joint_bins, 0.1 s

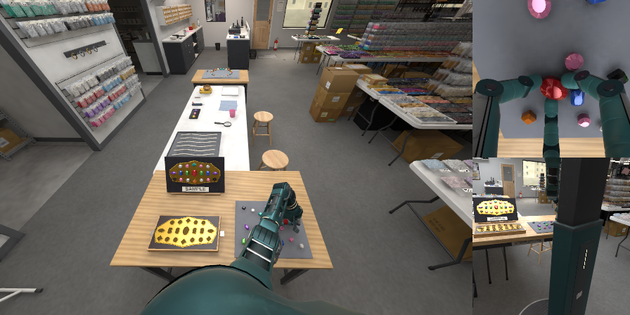R joints 47 33 53 -40 -89 -84, 349 -387 15, 0 0 -100, 78 63 0, 29, tips 0 -22 151, 20 12 151, -20 12 151. Torso joints 791. Base. Head -19 45. Camera 107 -27 833, 67 -23 -71, -33 -94 0

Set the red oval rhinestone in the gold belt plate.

127 126 136 128 124 124 25 128 128 128 128 128 128 128 128 128 128 128 128 128 128 128
